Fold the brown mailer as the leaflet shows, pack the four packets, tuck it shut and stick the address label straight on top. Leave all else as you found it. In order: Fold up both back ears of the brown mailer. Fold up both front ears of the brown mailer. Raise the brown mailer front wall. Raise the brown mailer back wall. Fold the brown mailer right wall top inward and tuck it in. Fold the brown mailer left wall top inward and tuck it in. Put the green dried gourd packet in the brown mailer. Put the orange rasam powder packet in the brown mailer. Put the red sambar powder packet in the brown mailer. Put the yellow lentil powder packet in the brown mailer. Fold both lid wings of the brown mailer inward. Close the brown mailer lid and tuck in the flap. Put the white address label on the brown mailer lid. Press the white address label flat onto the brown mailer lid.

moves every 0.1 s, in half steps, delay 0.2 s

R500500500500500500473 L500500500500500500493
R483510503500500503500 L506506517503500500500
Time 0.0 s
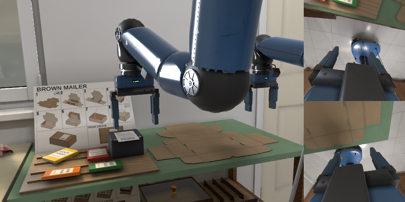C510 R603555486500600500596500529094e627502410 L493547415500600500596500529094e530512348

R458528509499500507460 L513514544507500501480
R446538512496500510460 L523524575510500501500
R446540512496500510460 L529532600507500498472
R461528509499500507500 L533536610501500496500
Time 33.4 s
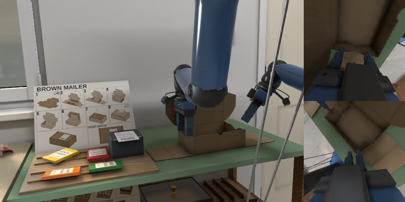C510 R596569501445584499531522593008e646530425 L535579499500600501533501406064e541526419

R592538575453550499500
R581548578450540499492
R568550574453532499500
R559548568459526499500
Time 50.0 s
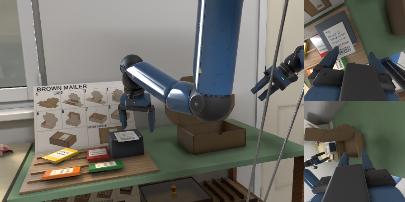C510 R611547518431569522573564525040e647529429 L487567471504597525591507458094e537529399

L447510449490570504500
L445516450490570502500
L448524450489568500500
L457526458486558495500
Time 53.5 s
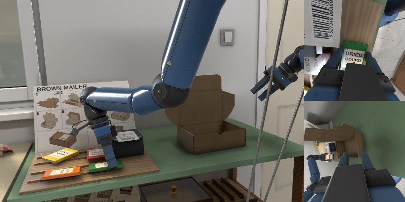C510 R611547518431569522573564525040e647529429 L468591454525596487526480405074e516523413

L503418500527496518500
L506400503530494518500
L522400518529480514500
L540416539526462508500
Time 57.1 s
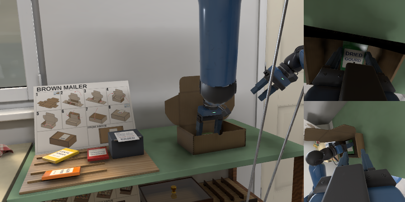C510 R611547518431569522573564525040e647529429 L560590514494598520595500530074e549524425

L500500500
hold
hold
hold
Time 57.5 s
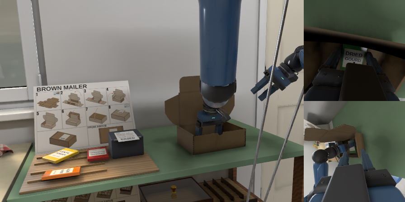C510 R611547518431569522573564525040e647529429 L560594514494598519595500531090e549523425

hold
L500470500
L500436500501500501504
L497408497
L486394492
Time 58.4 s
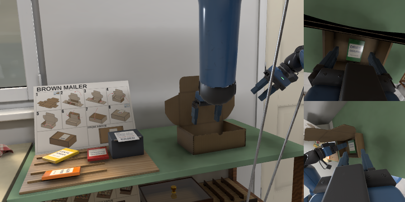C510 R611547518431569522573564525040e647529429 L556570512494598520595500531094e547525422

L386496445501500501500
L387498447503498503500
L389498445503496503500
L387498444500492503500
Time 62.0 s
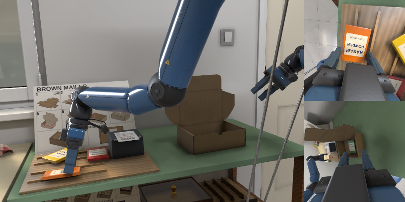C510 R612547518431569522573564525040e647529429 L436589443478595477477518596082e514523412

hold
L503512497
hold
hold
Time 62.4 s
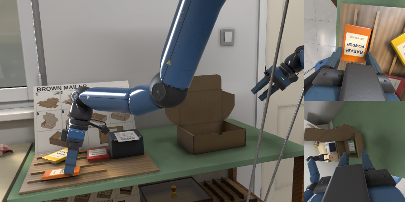C510 R612548518431569522573564525040e647529429 L436589443478595479477516596074e515523412

L503510491494500497493
L503510491494500497504
hold
hold
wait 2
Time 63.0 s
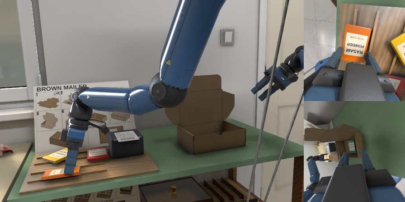C510 R612548518431569522573564525040e647529429 L436589443478595479477516596074e515523412

hold
hold
L503506491496500499500
L503500491500500500514
L501500493500500500505
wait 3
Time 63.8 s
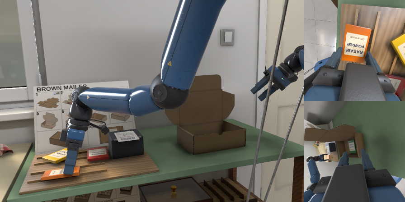C510 R611547518431569522573564525040e647529429 L436589442478595480477515596081e516524411

L500504500496500499500
L501506499
L501504499497500500500
L503504497499500499500
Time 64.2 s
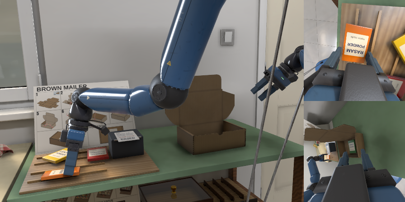C510 R611548519431569522573564525040e647529429 L436590442478595478477517596079e515523411

L501502499499500499500
hold
hold
L500500500500500500489
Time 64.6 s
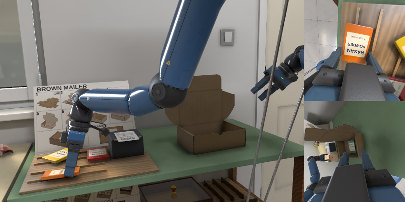C510 R611547518431569522573564525040e647529429 L437591442479595477477518596079e515523412

hold
hold
hold
hold
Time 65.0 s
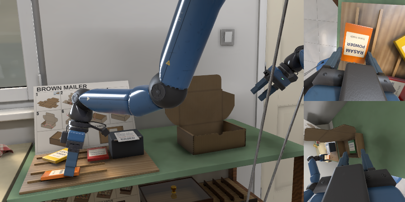C510 R611547518431569522573564525040e647529429 L437591442479595477477518596074e515523412

hold
L500474500504500501493
L501444501511500503504
L507414507518504504500
L520400514520510505500
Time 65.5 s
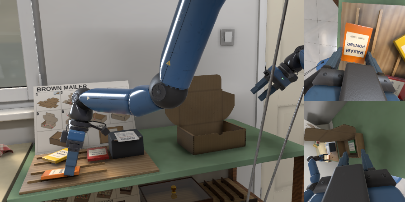C510 R611548518431569522573564525040e647529429 L437587442478595480477515596074e517524410

L546412533517522503500
L570436554513534501500
L586464566506544500500
L596488573501548499500
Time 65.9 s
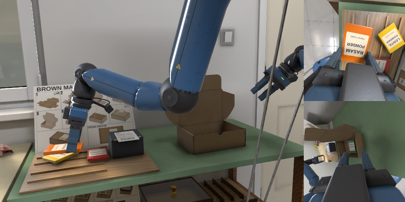C510 R611547518431569522573564525040e647529429 L442569446475597494486503599074e523526406

L600498575500550500500
L600500572500550500500
L602500573501552499500
L602500573501552499500
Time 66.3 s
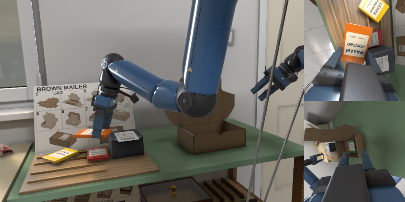C510 R611548518431569522573564525040e647529429 L462564461474596505520500598074e532528403

L603502572500550500500
L604502570499548499500
L606502566500544497500
L609504560501540499500
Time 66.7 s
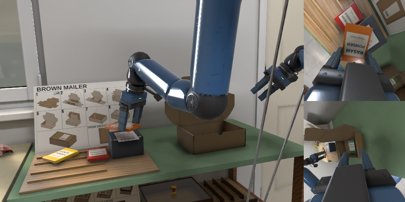C510 R611547518431569522573564525040e647529429 L484564476478596514555500584074e538529402

L611506555501536499500
L614506549501532499500
L617508543500528500500
L618510539499526499500
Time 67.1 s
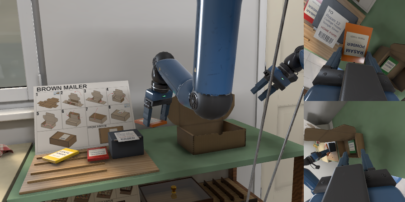C510 R611547518431569522573564525040e647529429 L511565490484597521579500561074e541529403

L618510536500524497500
L618512536501522499500
L619512535501520499500
L615510533500520497500
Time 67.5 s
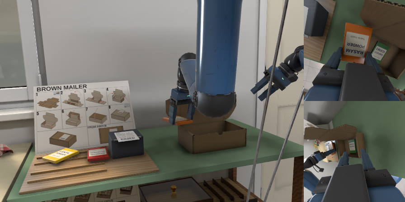C510 R611547518431569522573564525040e647529429 L533567497488597522588500547074e543529406

L600508529500518500500
L578506523500514500500
L544504512501508499500
L514502503
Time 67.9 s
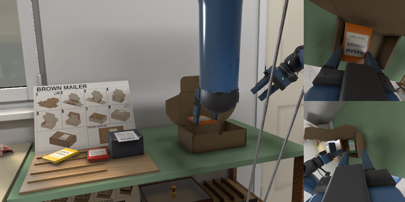C510 R611547518431569522573564525040e647529429 L557569503491597524594501534074e547527412

L501500499
hold
L500504500
L504524501500502500500
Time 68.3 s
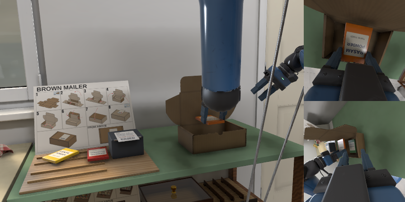C510 R611547518431569522573564525040e647529429 L563570504492597525595500531074e548527414

L507550501500504500500
L506570500500504500500
L504578499
L501568499500502500500
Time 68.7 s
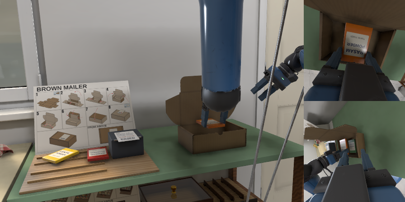C510 R611547518431569522573564525040e647529429 L564577505493597525596500529074e548527413

L499552499500502500516
L500528500
hold
hold
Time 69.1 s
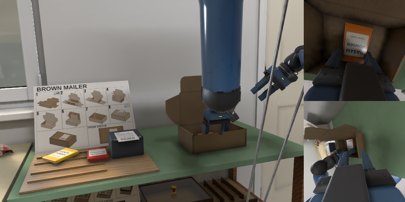C510 R611547518431569522573564525040e647529429 L564590505493597525596500528074e548527413

hold
hold
hold
hold
L500474500
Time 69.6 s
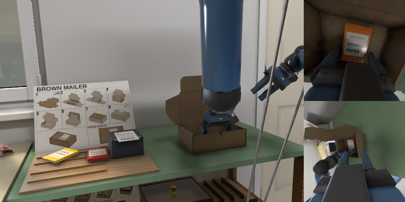C510 R611547518431569522573564525040e647529429 L564591505493597525596500528090e548527413

L499444499500500500504
L494416497
L484402496
L455412489
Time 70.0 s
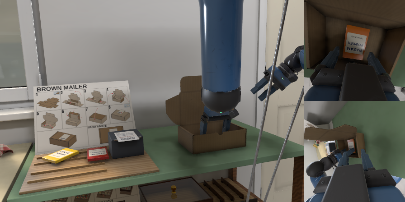C510 R611548518431569522573564525040e647529429 L564583504493597525596500528090e548527413

L422436483
L399466478
L388488475
L386496474
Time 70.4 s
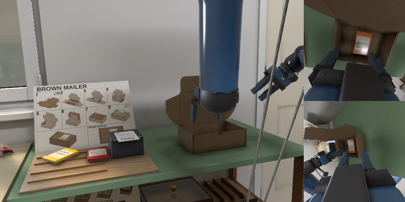C510 R611547518431569522573564525040e647529429 L549566501493597525596499528094e545528409

L388496472
L388496472
L386498471
L388500467
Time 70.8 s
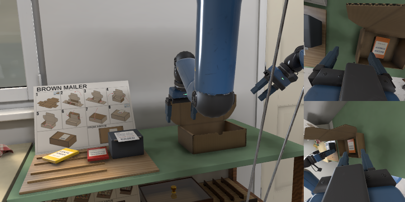C510 R611547518431569522573564525040e647529429 L524565496494597525596499527094e541529405

L389500462
L392500457503500503500
L394502451
L397504445
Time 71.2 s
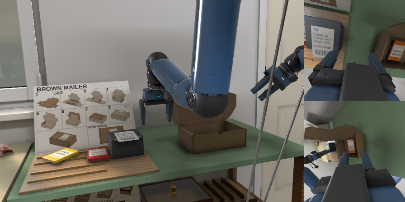C510 R611547518431569522573564525040e647529429 L500565488494596526596499527094e538529404

L399504444500500503500
L400506442501502504500
L400508440503502503500
L403514439503500503500
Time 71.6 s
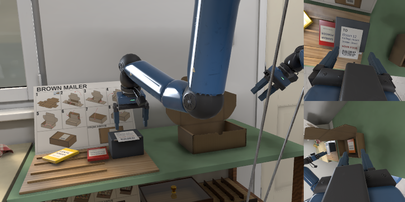C510 R611547518431569522573564525040e647529429 L478566476493596527596500526094e534529403

L407520444
L427526455501500501500
L447526468
L473516482500500503500
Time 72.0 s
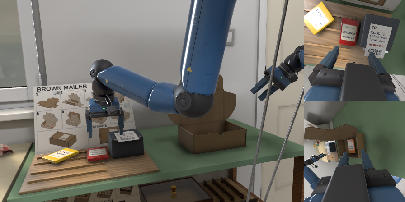C510 R611547518431569522573564525040e647529429 L459570465492595529597500526094e528528403

L491504494
hold
hold
hold
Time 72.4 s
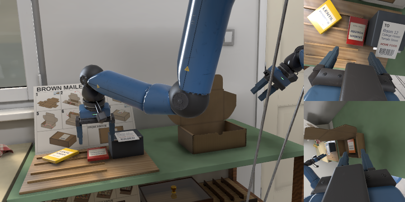C510 R611547518431569522573564525040e647529429 L455572463491595530597501526094e527528403

hold
hold
hold
hold
L497526509501500499491
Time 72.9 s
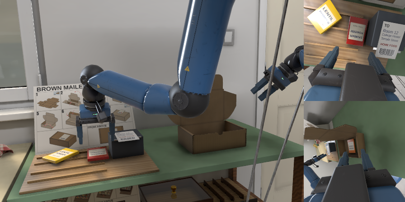C510 R611547518431569522573564525040e647529429 L455572463491595529597501526094e527528403

L495554517501500499488
L492562520
L493558519
L496554516
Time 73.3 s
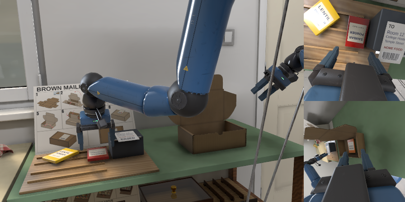C510 R611547518431569522573564525040e647529429 L454581466492595530597500526083e525527405

L497546514
L497526509
L499510504500498500487
hold
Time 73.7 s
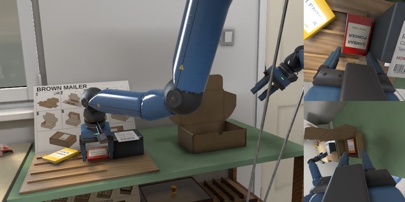C510 R611547518431569522573564525040e647529429 L453590468492595530597500525082e523526406

hold
hold
L497502503500498500493
L497502503500498500504
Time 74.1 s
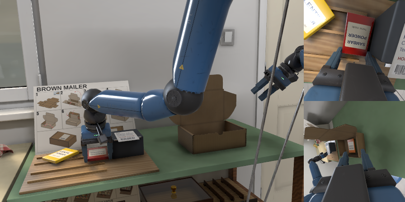C510 R611547518431569522573564525040e647529429 L454591468493595530597499525074e524526406

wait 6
L497502503499498501490
L496496501
L496478501
L494454500
L497428497
L500414494
